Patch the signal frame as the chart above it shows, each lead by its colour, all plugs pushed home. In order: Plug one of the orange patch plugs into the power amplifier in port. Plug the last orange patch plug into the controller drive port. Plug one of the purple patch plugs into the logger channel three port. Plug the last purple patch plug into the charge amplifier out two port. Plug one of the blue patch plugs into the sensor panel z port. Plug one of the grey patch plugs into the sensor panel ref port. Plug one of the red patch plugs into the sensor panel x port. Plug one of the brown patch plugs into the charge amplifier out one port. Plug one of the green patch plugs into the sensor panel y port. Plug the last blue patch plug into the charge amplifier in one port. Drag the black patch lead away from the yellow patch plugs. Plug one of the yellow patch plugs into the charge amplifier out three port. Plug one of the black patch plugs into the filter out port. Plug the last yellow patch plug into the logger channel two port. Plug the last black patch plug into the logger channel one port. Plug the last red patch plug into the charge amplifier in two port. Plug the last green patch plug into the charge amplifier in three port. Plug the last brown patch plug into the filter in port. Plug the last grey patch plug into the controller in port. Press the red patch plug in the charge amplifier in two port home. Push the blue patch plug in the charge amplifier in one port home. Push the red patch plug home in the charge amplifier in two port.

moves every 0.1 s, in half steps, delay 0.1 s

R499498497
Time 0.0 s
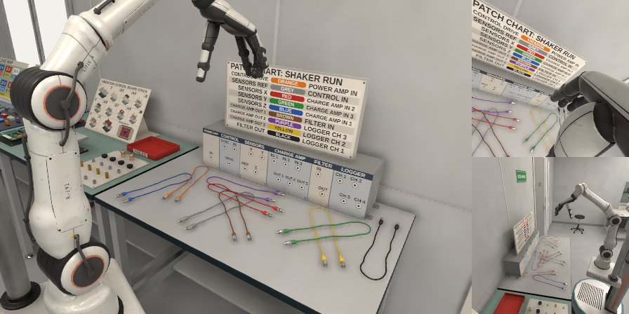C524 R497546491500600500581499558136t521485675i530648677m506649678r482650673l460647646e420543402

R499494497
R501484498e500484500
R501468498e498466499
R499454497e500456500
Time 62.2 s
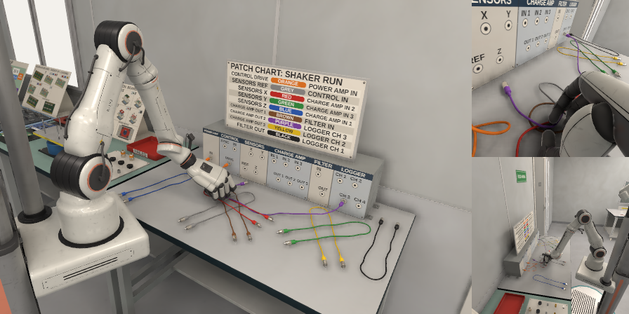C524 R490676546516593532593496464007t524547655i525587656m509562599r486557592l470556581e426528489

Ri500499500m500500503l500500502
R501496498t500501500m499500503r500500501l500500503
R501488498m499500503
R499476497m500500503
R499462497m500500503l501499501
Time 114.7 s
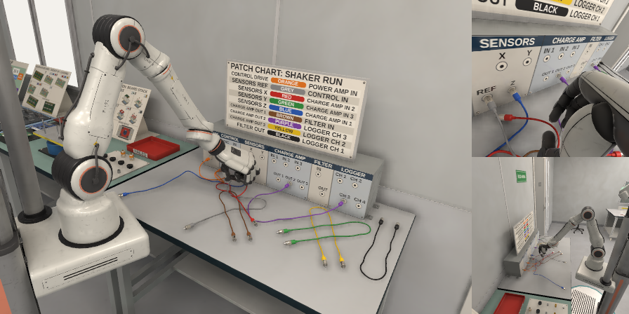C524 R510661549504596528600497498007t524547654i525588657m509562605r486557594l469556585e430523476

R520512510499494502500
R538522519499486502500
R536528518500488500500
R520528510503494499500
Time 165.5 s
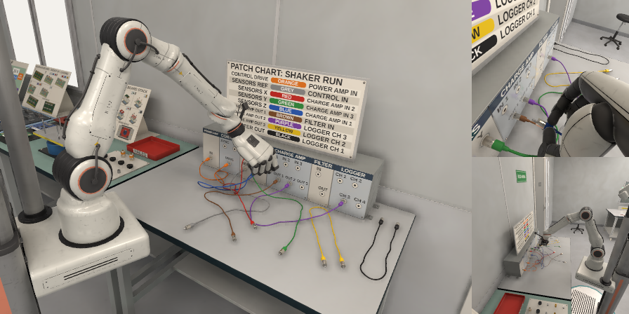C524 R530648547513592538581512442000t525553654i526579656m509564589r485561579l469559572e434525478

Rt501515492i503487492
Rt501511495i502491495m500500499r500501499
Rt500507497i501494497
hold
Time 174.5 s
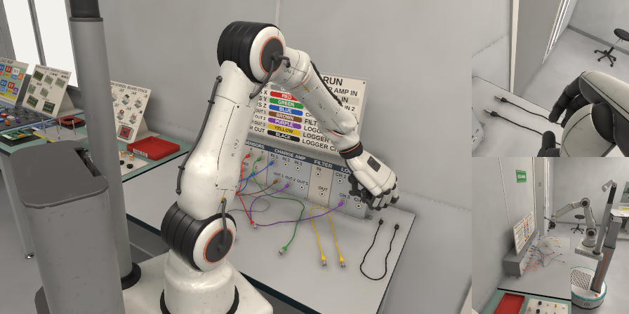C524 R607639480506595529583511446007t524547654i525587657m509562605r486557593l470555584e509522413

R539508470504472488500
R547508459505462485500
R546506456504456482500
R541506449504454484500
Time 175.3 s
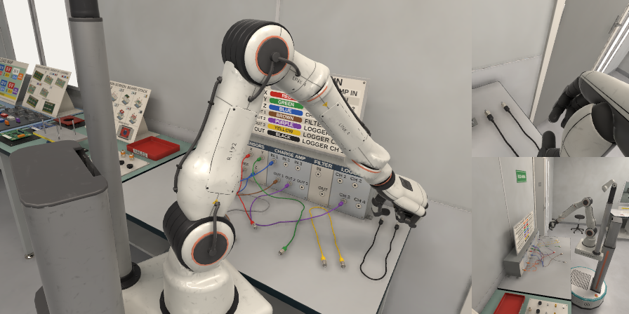C524 R621642464505593537600494503007t524547654i525587657m509562605r486557593l470555584e513520401

R493508428496444489500
R479526420493440492500
R468544415491436496500
R459568421490438502500
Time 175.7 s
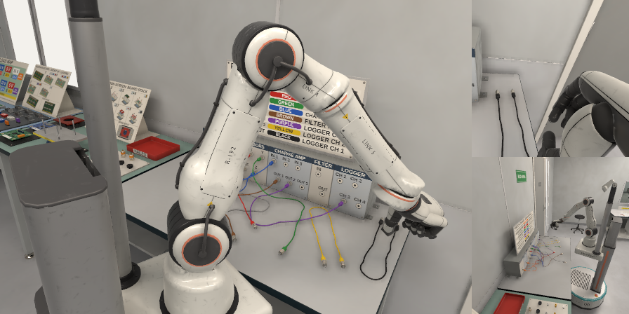C524 R618646448496594533589488545007t524547654i525587657m509562605r486557593l470555584e519522395

R454588426488440505500
R454590439491448509500
R461576452494460508500
R476544472496476504500
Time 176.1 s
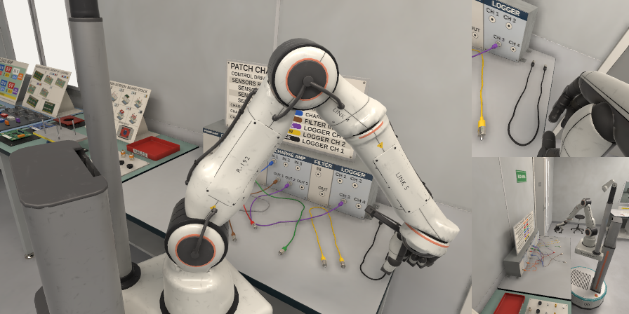C524 R608663433482596522563494578007t524547654i525587657m509562605r486557593l470555584e534529390

R491512491
R496500498
hold
R497500501
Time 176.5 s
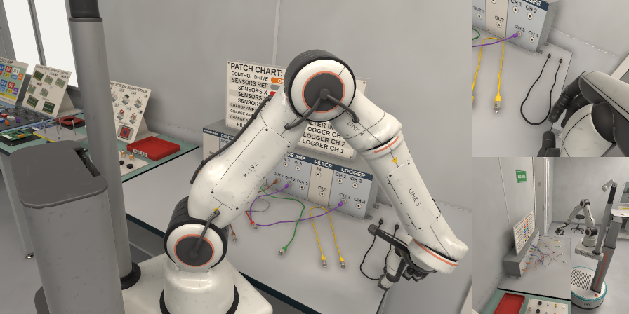C524 R606667430480596519557496582007t524547654i525587657m509562605r486557593l470555584e536530389

R490508515502500501500
R480516530
R478522536502498501500
R479522534
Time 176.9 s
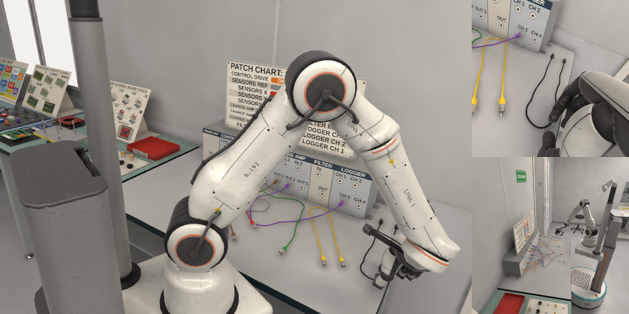C524 R603670435479596520557496582007t524547654i525587657m509562605r486557593l470555584e536531390

R484524523
R490522515
R496520504
R497518501
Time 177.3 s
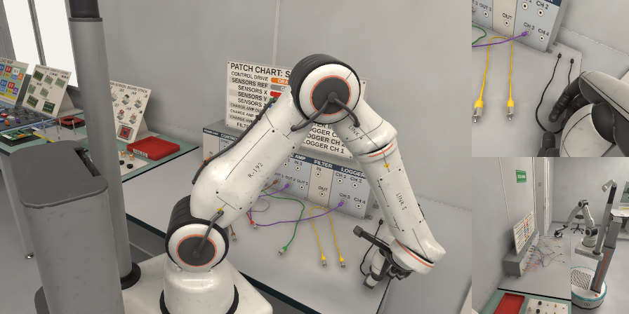C524 R601676440479596520557496582007t524547654i525587657m509562605r486557593l470555584e540533393

R498512499
R500506500
hold
Rt500499501
hold
Rt500499502
Rt499499502
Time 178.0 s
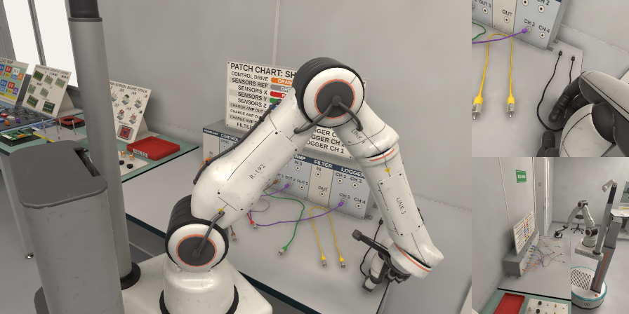C524 R601677440479596520557495582007t525547654i525587657m509562605r486557593l470555584e541534393

R497502501i499499499
R497500501t499501501i500497499
Rt499504501i500495500
Rt500504500
Rt500504500i501495500
Rt500503500i501495500
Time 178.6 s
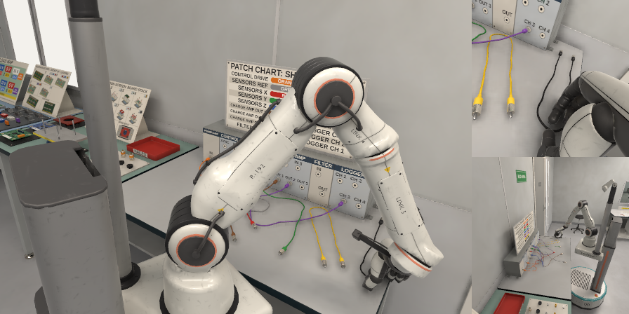C524 R601677440479596520557495582001t525550654i525583657m509562605r486557593l470555584e540534393

Ri501495500
Rt499503500i500495500
Rt499503501i500495500
Rt499503501i500495500
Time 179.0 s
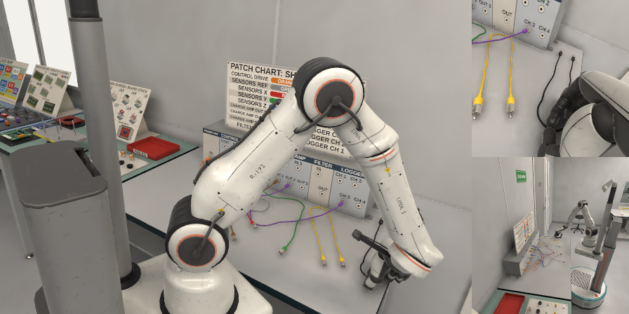C524 R601677440479596520557495582000t525553654i526578657m509562605r486557593l470555584e541534393

Rt500503500
Rt500504500
Rt500504500i501497499
Rt500504500i501495498
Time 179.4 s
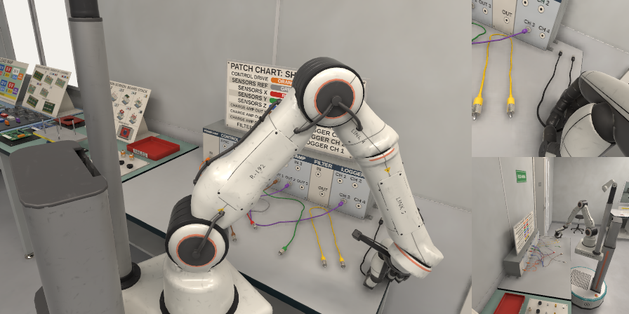C524 R601677440479596520557495582000t525557655i526575658m509562605r486557593l470555584e541534393

Rt500501500
Rt500506497i501492496m500500499r500500499l500500499
Rt502513493i503486491m500500495r500500496l501500496
Rt503519489i504481487l501501496
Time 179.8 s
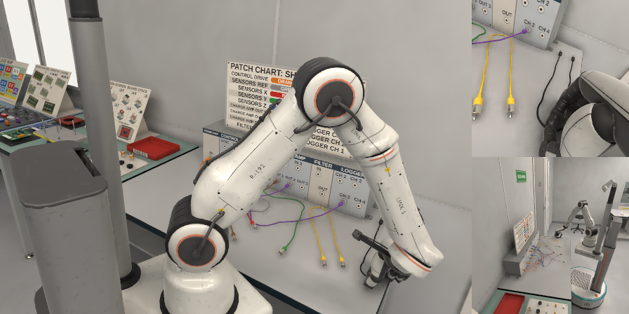C524 R601677440479596520557495582000t525557655i526574658m509562603r486557592l470555583e541534393

R498496499m500500495r500500496l501501496
R496492498m500500496r500500496l501501496
R496490498t502517491i503483489m500500496r500500496
R494488495t502513494i503487492m500500496r500501496l501501497
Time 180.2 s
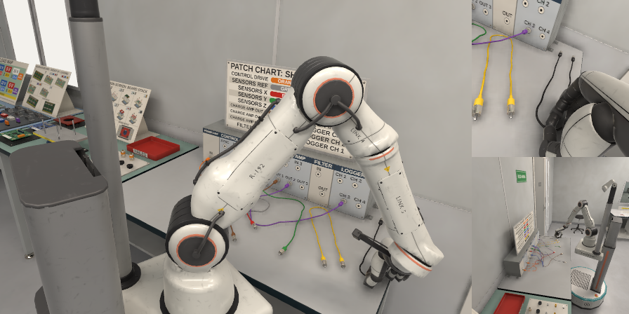C524 R600676440479596520557495582000t525557655i527574658m509562598r486557587l470556578e540533393

R488492483t500509495i501491494m500500496r500501496l500501497
R478496471m500500496r500501496l500501497
R469500460t501509495i502490494m500500496r499501496l500501497
R463498453m500501496
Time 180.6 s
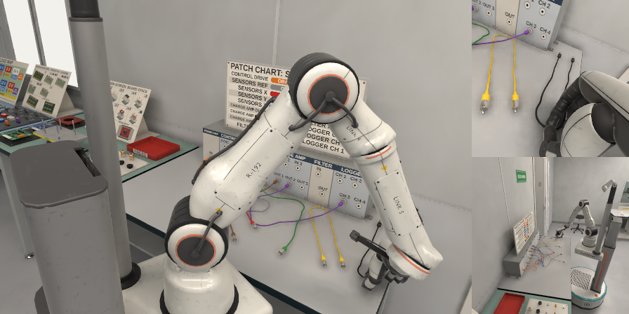C524 R596675434479596521557495582000t524557655i526574658m509562592r486558582l470558574e537531390

R459498448r499502498l500501498
R461500452t501510495i502489493m500502498r500502498l500501499
R467500459t502512494i503487492m500501499
R473500469t502514493i503486491r500502499
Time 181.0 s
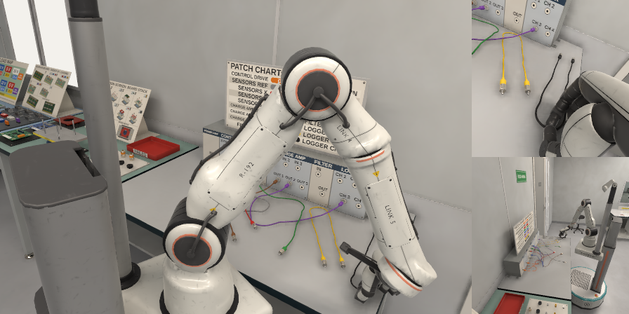C524 R589675424480596521557494582000t525557655i527574658m509564589r486560580l469559572e533529385

R483502480t502516491i503484489
R494504490t500517490i501483488
R496508498t501516491i502483489
R497508501499498502500t501512494i502487492m500500499r499501499l500501499
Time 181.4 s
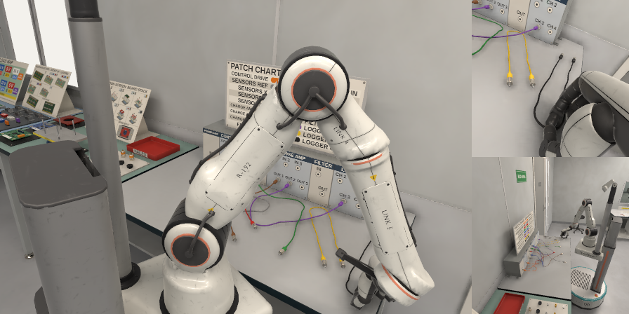C524 R586675421479596521557494582000t525558655i527574658m509564589r486561580l469559572e532529384

Rt501509495i502490494
R500500500
hold
Rl501499500
Rm500500501r500499500l501499501
Rt500505496i501495495m500500503r500499502l501499502
Rt500496498i500505497m500498510r500497508l502497507
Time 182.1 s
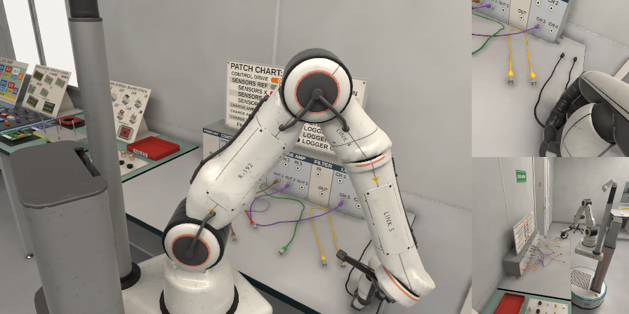C524 R586677421478595520556495582000t524557655i526574658m509564589r485561579l469559572e534529384

Rt500490500i499512499m499498514r501495510l501497510
Rt500489501i499512500r500497511l501497509
Rm499500507
Rm500500503r500500503l500500503
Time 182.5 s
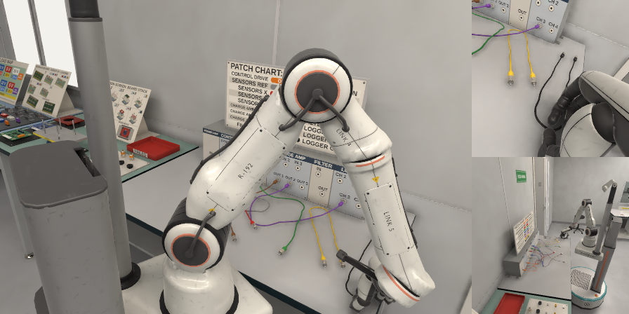C524 R586677421478595520556495582002t525549654i526584656m509562602r486557589l469556581e534529384

Rm500500502r500500502
hold
R498488499m500500501l501500501
R498476499
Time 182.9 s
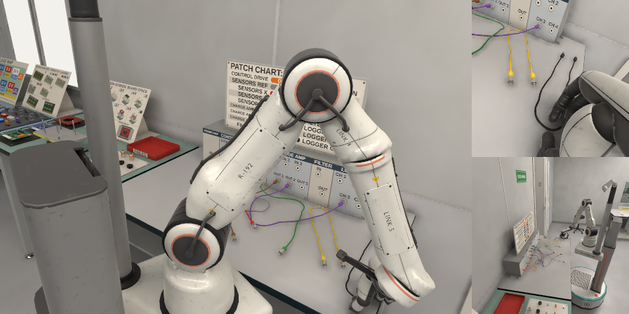C524 R586676421478595520556495582007t524546655i525587657m509562605r486557594l469556585e533529384

R500462500
R499456502500498500500
R496458509499482497500
R491468518500462496500
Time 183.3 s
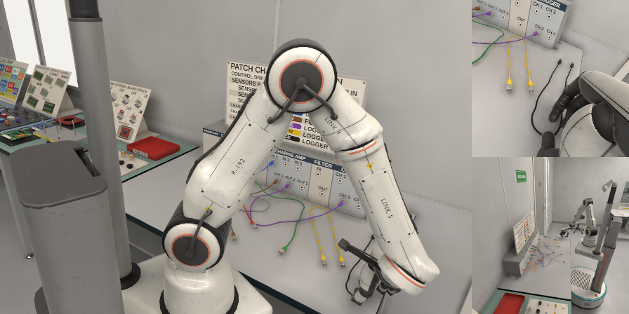C524 R586668421479596520555495584007t524546655i525588657m509562605r486557594l470556585e528526385

R488472523500448496500
R485472522499440497500
R482470522498436499500
R480474523497436501500
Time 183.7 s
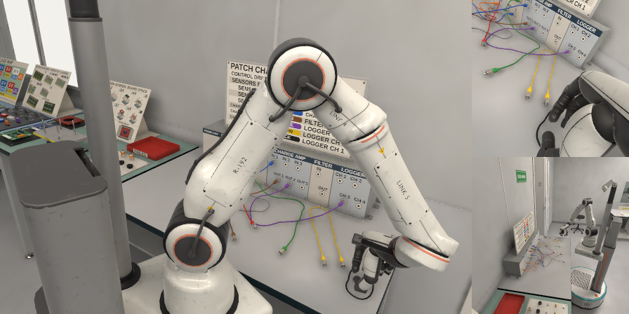C524 R583661426476597508511495599007t525546655i525588657m509562605r486557594l470556585e529526389

R478482522495436502500
R476488522494436504500
R476492522496436504500
R475496523496436504500
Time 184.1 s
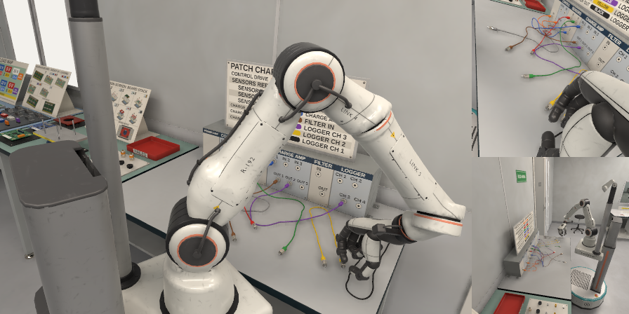C524 R578658429476597492463499593007t525546655i525588657m509562605r486557594l470556585e533529396

R477496524496438504500
R480494526495436506500
R483490525495436506500
R486488529497436505500
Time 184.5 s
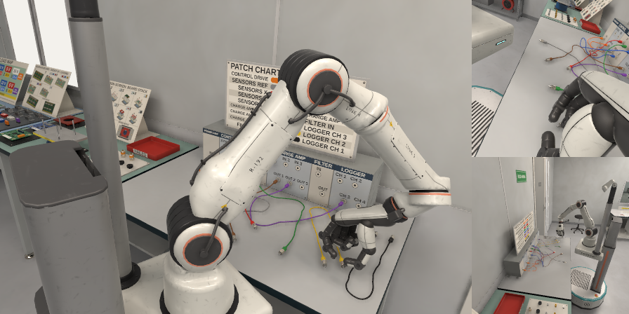C524 R574656434481595477424500565007t525546655i525588657m509562605r486557594l470556585e537533406

R489486530497438505500
R492486534497438505500
R494490544497436505500
R497498552499438506500
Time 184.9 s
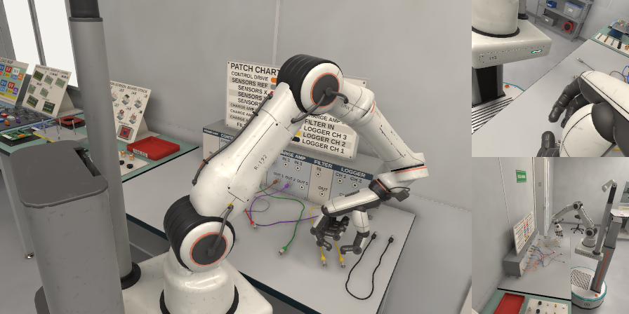C524 R573654440489595470404498528007t525546655i525588657m509562605r486557594l470556585e538536414

R500520567501442507500
R504542578503450504500
R506558574504464502500
R506560561506478501500
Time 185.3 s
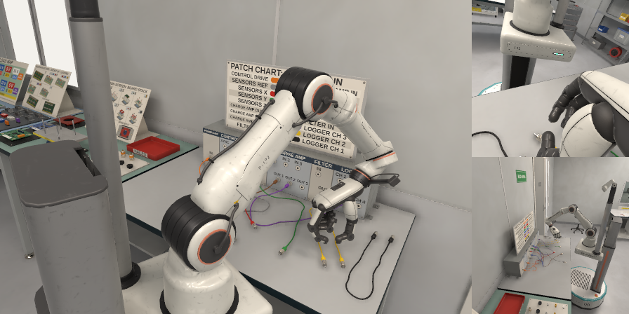C524 R575660455499595468401494486007t525546655i525588657m509562605r486557594l470556585e539544429

R504538533507490499500
R501512512
hold
R499498497
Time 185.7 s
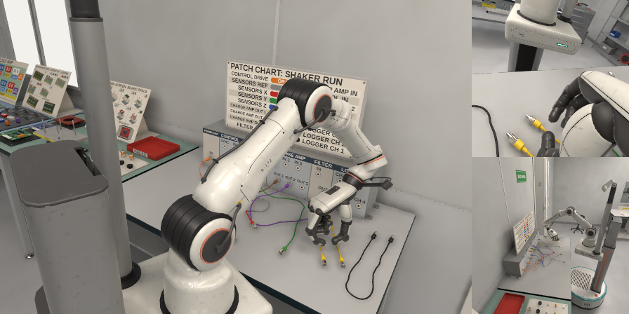C524 R575667461500596471402494479007t525546655i525588657m509562605r486557594l470556585e541551436

R496502494
R484516479
R473530464500502500500
R477536471
